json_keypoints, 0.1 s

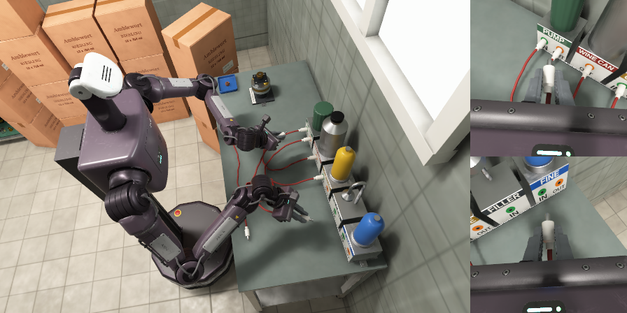R 586 -260 176, 61 -30 -73, -45 -89 0, 16. L 581 95 181, 68 40 -61, 51 -86 0, 16. Base. Camera 429 -625 1198, -4 54 -84, 98 -13 -13
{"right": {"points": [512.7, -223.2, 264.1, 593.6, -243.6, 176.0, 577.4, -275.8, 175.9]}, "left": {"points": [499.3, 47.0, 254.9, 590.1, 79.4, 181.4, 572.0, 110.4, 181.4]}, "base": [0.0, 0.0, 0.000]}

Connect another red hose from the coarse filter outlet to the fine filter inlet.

{"right": {"points": [531.5, -245.6, 258.3, 611.8, -264.2, 170.5, 604.9, -283.2, 170.5]}, "left": {"points": [516.7, 10.8, 248.6, 607.9, 38.4, 174.9, 599.9, 57.2, 175.0]}}
